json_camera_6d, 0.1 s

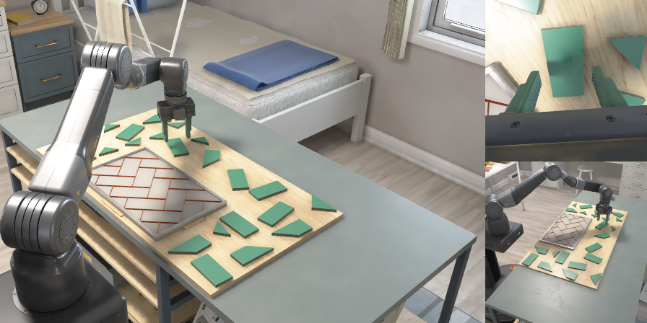R -209 -82 1872, -3 85 52, 93 -17 33, 62. Base. Camera 970, 3 -85 -52
{"arm": {"position": [-0.209, -0.082, 1.872], "rotation": [-0.366, -0.494, 0.789, 0.930, -0.168, 0.326], "gripper": 0.062}, "base": [0.000, 0.000, 0.000]}

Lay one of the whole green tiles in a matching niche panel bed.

{"arm": {"position": [-0.210, -0.078, 1.874], "rotation": [-0.366, -0.493, 0.789, 0.930, -0.167, 0.327], "gripper": 0.062}, "base": [0.000, 0.000, 0.000]}
